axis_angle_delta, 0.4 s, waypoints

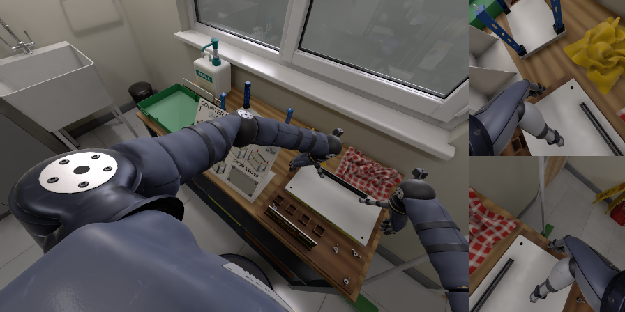R 593 -240 89, 15 40 -91, -3 -91 -41, 96, tips 15 -12 123, 21 106 124, 4 106 125, -13 107 122, -28 104 102. L 618 28 88, 7 -42 -91, -13 -90 41, 96, tips 15 12 123, 21 -106 124, 4 -106 125, -12 -107 121, -28 -104 102. Base. Head 37 54. Camera 108 44 740, 47 35 -81, 60 -80 0

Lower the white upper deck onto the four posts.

right position: 0.1 0.8 -3.9; rotation: -0.85 -0.53 0.03 0.5; thumb: 0.0 0.0 0.0
left position: -0.1 -0.8 -3.9; rotation: 0.67 -0.74 -0.04 0.1; thumb: 0.0 0.0 0.0; index: 0.0 0.0 0.0; middle: 0.0 0.0 0.0; ring: 0.0 0.0 0.0; little: 0.0 0.0 0.0
base: 0.0 0.0 0.0
head: -0.1 0.0
